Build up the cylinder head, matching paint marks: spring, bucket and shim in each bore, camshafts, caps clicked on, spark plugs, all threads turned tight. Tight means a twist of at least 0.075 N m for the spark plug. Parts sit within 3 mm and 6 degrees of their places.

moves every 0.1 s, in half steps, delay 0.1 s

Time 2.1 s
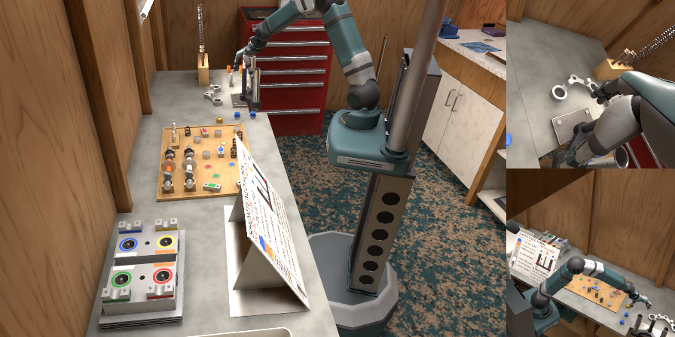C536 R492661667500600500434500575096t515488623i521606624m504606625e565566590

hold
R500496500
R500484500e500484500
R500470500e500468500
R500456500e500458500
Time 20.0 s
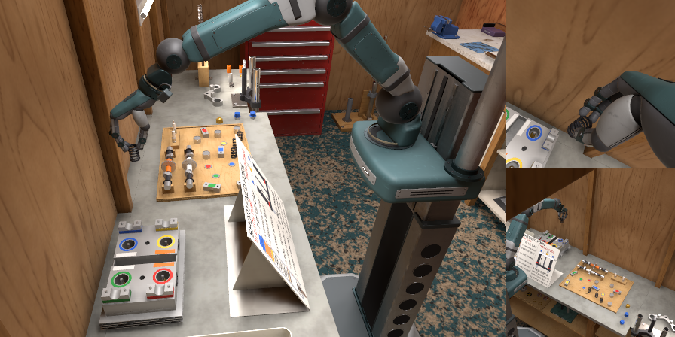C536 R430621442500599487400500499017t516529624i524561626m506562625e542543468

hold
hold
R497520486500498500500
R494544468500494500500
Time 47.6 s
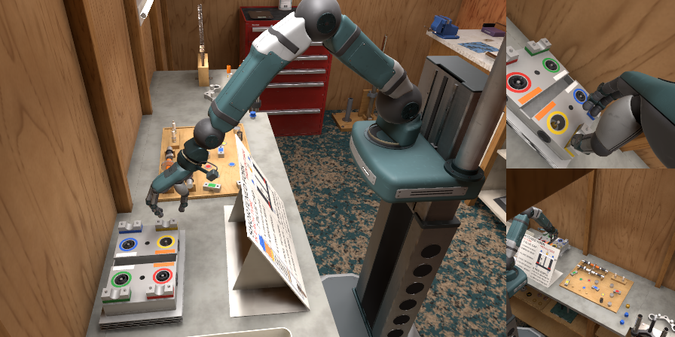C536 R449665443500600500402500480039t515520624i524574625m507574625e537549466

R505484647500526500500
R509488647500528498500
R511494647500526498500
R511500645502526500500
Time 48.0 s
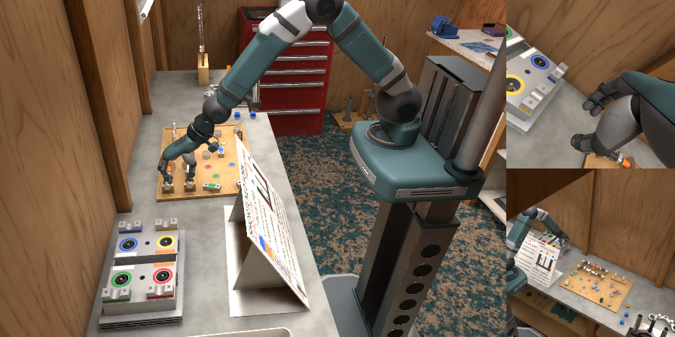C536 R451662473500600500400500499039t515520624i524574625m507574625e539545478

R515504647502528500500
R517506647500528500500
R519510645500528500500
R523514644502528500500
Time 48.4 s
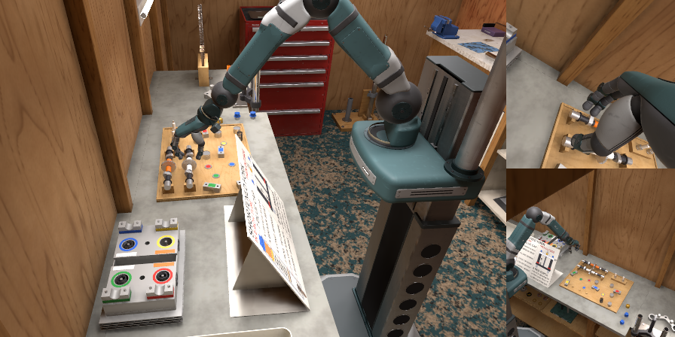C536 R454664503500600499402500520039t515520624i524574625m507574625e540545490

R527518644502526500500
R531520644502526500500
R535524642500528500500
R537526641500528500500
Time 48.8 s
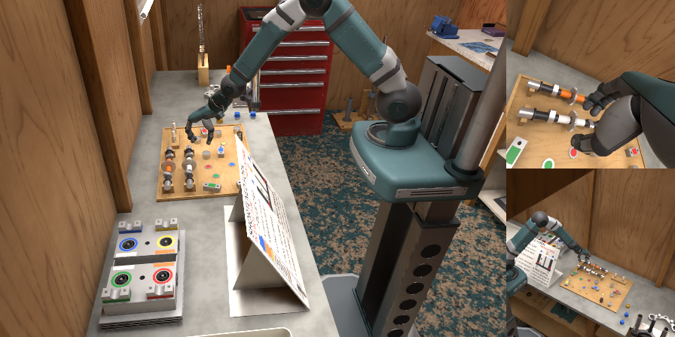C536 R461668532500600500408500539039t515520624i524574625m507574625e541548502

R542530639502526500500
R546532635502524500500
R550534633502524500500
R554536632500526500500
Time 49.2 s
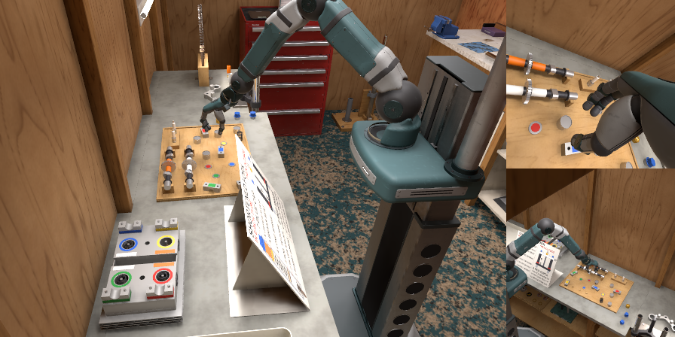C536 R470675560500600500417500556039t515520624i524574625m507574625e542554516

R560540628500526500500
R565542622502524500500
R565540614502522500500
R562538602502520500500
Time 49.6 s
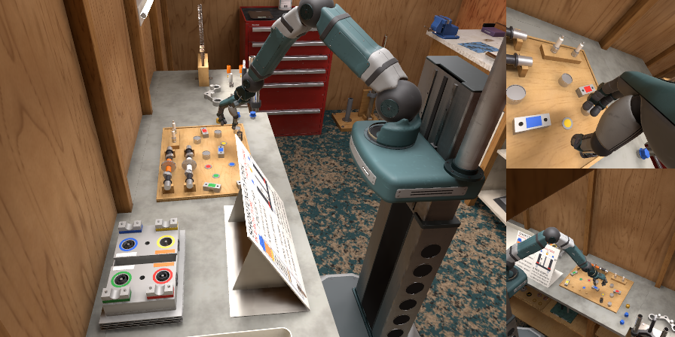C536 R482683586500600500429500570039t515520624i524574625m507574625e546562529

R549530579502516500500
R537522554502510500500
R520512527500506500500
R507502510500502500500
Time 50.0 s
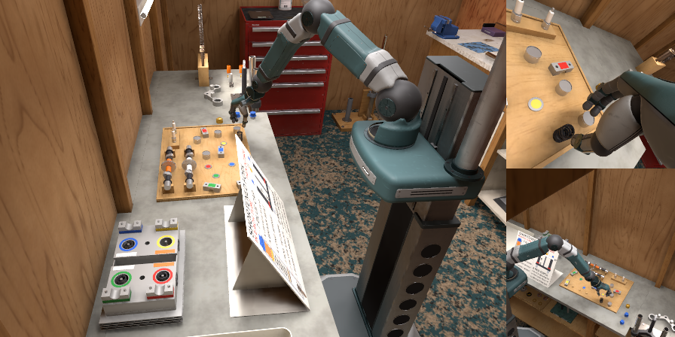C536 R490688598500600500435500576039t515520624i524574625m507574625e548568536

hold
hold
R500516494
R499534488500498500500
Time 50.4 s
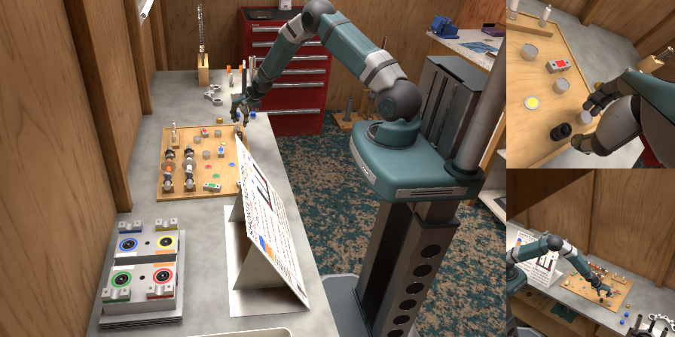C536 R490689598500600500435500576039t515520624i524574625m507574625e548568536

R499542486
R498538492
R500534496
R500526498
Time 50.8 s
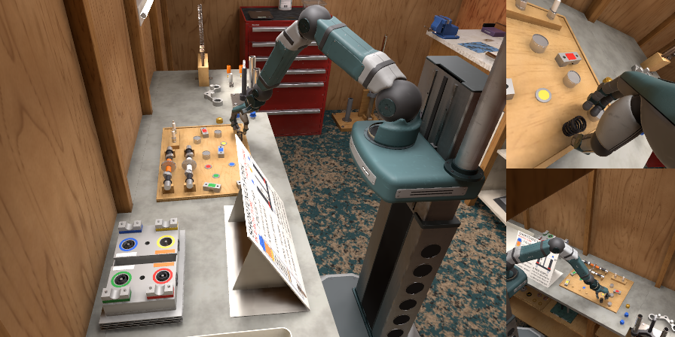C536 R490698596500600500434500575039t515520624i524574625m507574625e546574538

R500514498
hold
R500502500
Rt500505500i500496500m500495500
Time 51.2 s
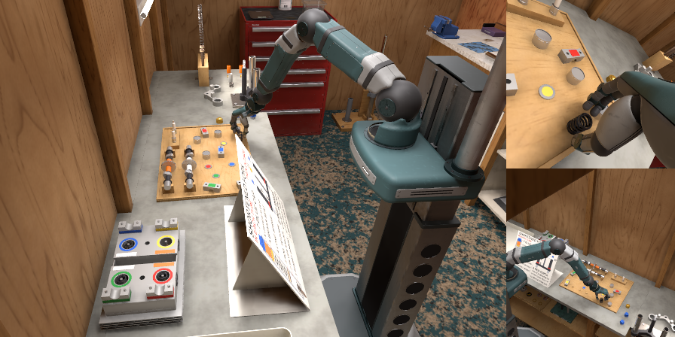C536 R490699596500600500434500575039t515520624i524574625m507574625e546575538

R500500500
Ri500496500
Rt500503500i500496500m500495500
Rt500503500i500496500
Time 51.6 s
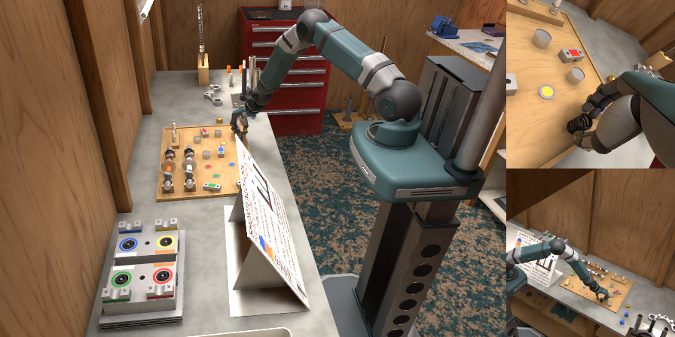C536 R490699596500600500434500575029t515525624i524569625m507569625e546575538

Rt500503500i500496500m500495500
Rt500503500i500496500m500495500
Rt500503500i500496500m500495500
Rt500501500i500496500m499500500
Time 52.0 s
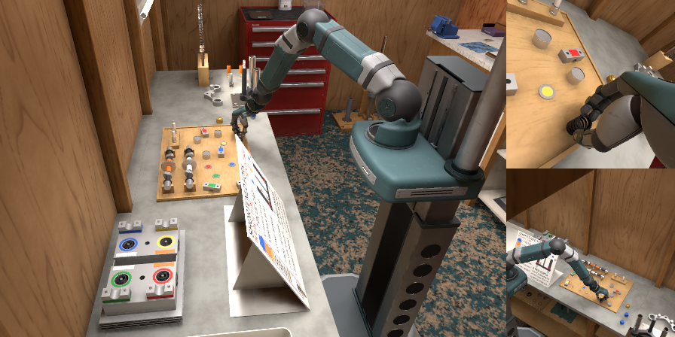C536 R490699596500600500434500575021t515527624i524564625m507563626e546575538

Rt500499500i500496500m500501500
Rt500504499i500499500m500498499
Rt501509498i499498499m500495498
Ri499499499
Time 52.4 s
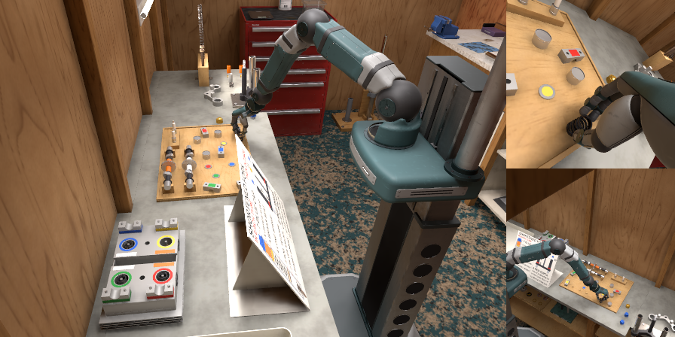C536 R490699596500600500434500575020t515528624i524563625m507563625e546575538

Rt501506499m500496499
Rt500507498i500498499
Rt500508498i500497499m500495499
hold
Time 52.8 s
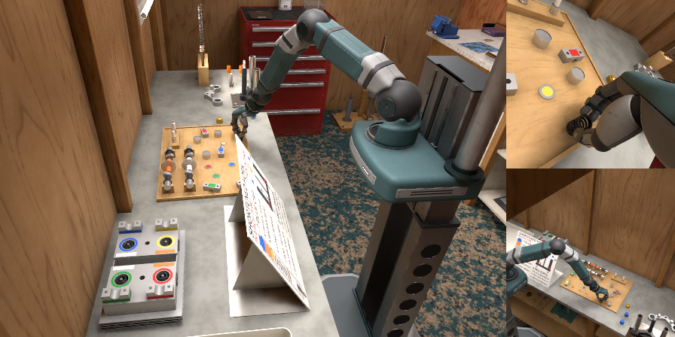C536 R490699596500600500434500575019t515529624i524563625m507563625e546575538

R500496500
R498476498
R495452492500498500500
R480436465500492500500
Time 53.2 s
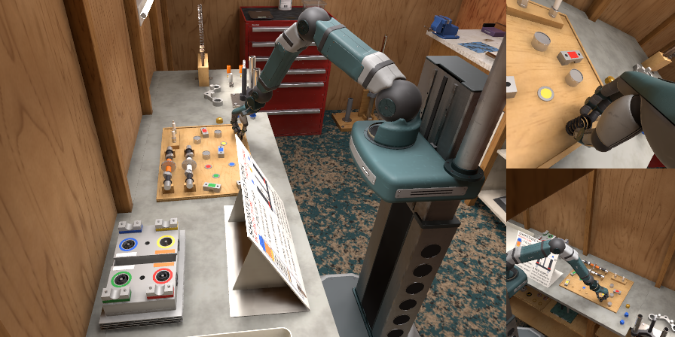C536 R490695595500600500434500575019t515529624i524563625m507563626e547571537

R464436432500486500500t500509498i499496499m499494497
R452440405500482500500
R445444388500478500500t501511497i499495499m500493497
R443448380500476500500t501512497
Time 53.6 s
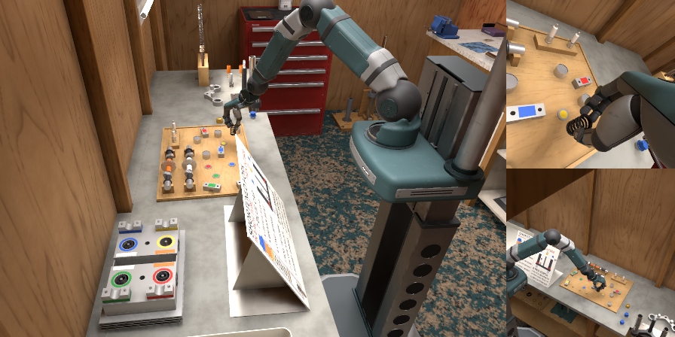C536 R480682577500600500425500566019t515529624i524563625m506562625e545559525

R445450378500476500500
R446454374498476500500
R448458371498474500500
R450462369498474500500
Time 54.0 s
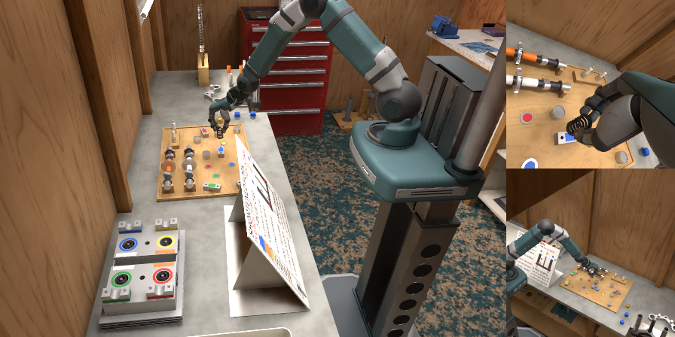C536 R470672551500600501414500551018t515529624i524563625m507562625e543550511

R452464369498474500500
R454468365498474500500
R456472363500472500500
R460478361500472500500
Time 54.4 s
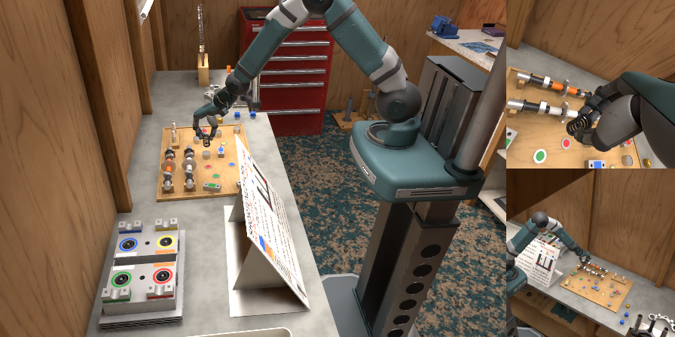C536 R461665524500600501406500533018t515529624i524563625m507562625e543545498

R463482359498472500500
R465486360498474500500
R467490358498472500500
R469496356500472500500
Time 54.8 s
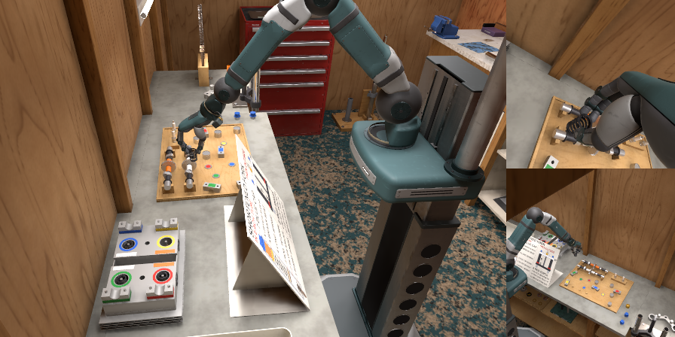C536 R453662495500600500401500513018t515529624i524563625m507562625e541544487

R471504356500472500500
R475512356498474500500
R479520358498476500500
R481528359498476502500
